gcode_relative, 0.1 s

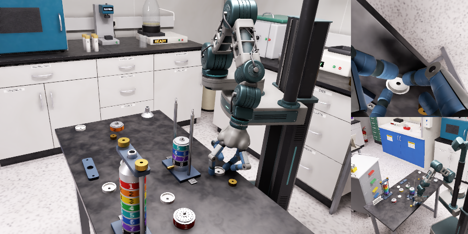R 256 399 7, 17 7 -98, -40 92 0, 47, tips 0 -33 128, -3 0 147, 0 33 127, -58 0 159. Base. Camera 539 1201 573, -11 -90 -42, -99 11 4

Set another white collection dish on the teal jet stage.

M100 (index) -0.9 0.0 -0.2
